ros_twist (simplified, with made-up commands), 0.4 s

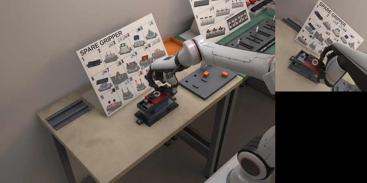R 507 29 93, 1 0 -100, 100 2 1, 14, tips 18 41 155, 33 89 157, 9 64 98, -14 60 88, -31 58 79. Base. Camera -168 690 942, 58 -46 -67, -65 -76 -4

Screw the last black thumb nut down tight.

twist: {linear: {x: 0.000, y: 0.000, z: 0.000}, angular: {x: 0.00, y: 0.00, z: 0.00}}
gripper: {position: 0.000}
thumb: {thumb_x: 0.002, thumb_y: 0.027, thumb_z: -0.005}
index: {index_x: -0.003, index_y: -0.025, index_z: -0.004}
middle: {middle_x: 0.000, middle_y: 0.000, middle_z: 0.000}
ring: {ring_x: 0.000, ring_y: 0.000, ring_z: 0.000}
little: {little_x: 0.000, little_y: 0.000, little_z: 0.000}
cmd_vel: {linear: {x: 0.000, y: 0.000}, angular: {z: 0.000}}
